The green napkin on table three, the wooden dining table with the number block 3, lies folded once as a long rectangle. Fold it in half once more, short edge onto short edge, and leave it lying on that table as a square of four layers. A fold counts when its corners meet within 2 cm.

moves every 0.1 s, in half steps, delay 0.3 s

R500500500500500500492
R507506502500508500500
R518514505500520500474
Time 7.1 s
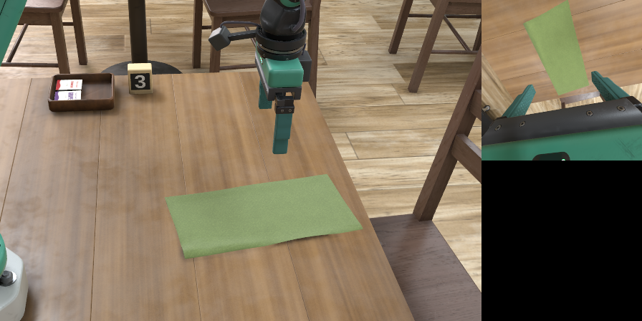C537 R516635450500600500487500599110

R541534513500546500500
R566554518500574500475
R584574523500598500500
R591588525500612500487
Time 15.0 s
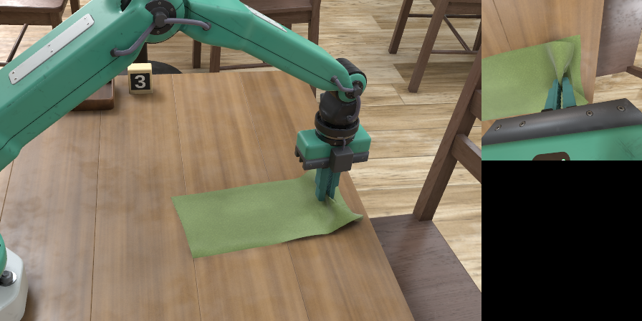C537 R542676458500600500596500527006

hold
R500502500500500500510
R500506500
R502508501
R505506503499500502507
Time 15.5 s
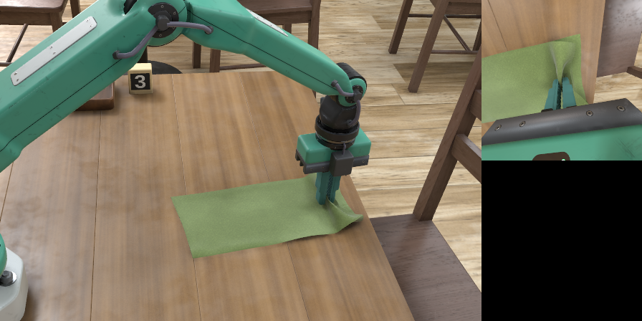C537 R543677458500600500596500527006

R507504502
R507502502500500500508
R509500502
R511498503500500500505
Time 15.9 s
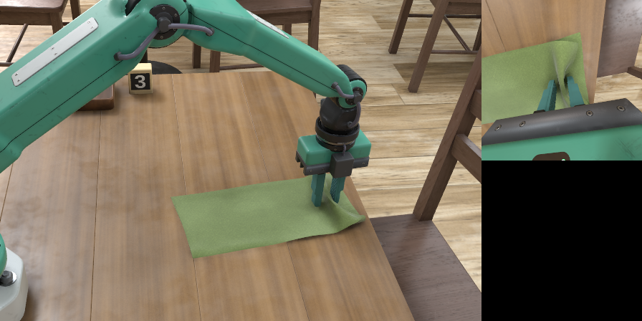C537 R543678458500600500596500527023

R511500503
R509500503500500500505
R509502503
R509500503
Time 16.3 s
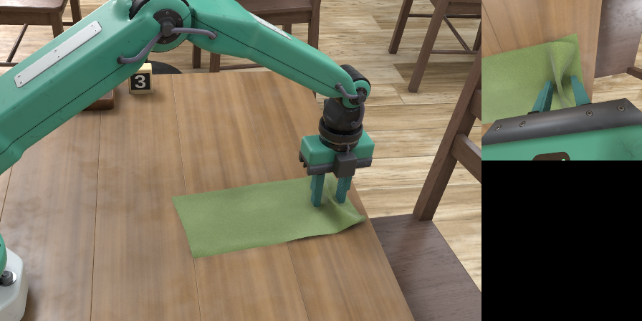C537 R545678458500600500596500527036

hold
R504500501
hold
hold
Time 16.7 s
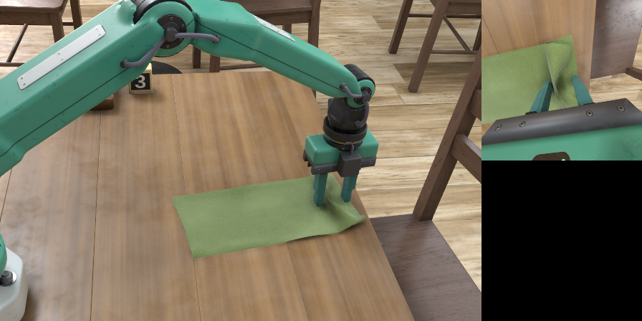C537 R546678459500600500596500527041

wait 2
R500504500
R500508500
R500510500
R500510500
hold
R500510500500500500492
R498508499
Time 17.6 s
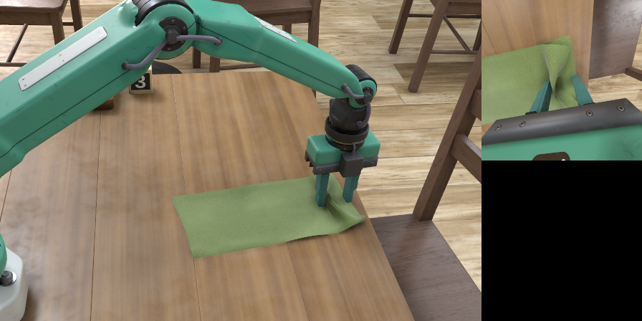C537 R547678459500600500596500527041

R496508499500500500495
hold
R494508500500500500495
R493508498
R493506498500500500495
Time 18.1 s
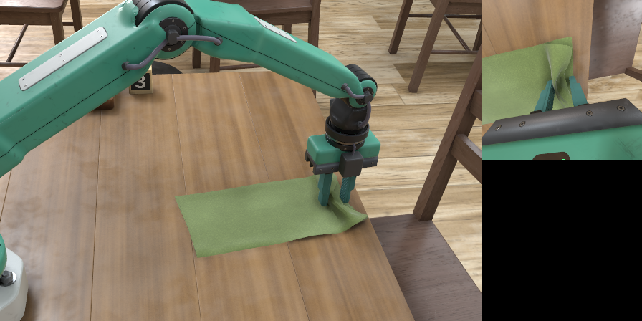C537 R547678459500600500596500527029

hold
R495508497500500500494
R493508498
R493508498500500500496
